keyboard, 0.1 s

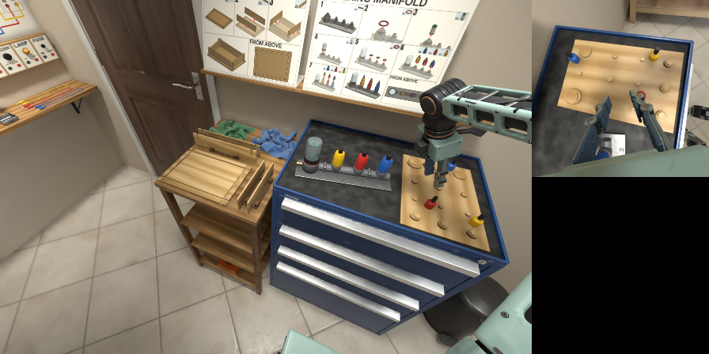R 514 509 492, 41 91 1, 3 0 -100, 43. Base. Camera 609, 0 72 69, 100 0 0

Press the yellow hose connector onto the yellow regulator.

> d10 s8 i1 q3 l2
